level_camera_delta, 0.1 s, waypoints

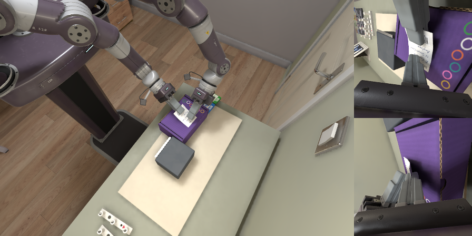R -5 665 367, 65 54 -53, -42 84 34, 0. L 40 661 340, -45 71 -55, 44 71 55, 0. Base. Camera 777, -2 89 45, 100 3 0

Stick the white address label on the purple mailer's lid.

R500502502500500500499 L492520490500500500501 B500500500
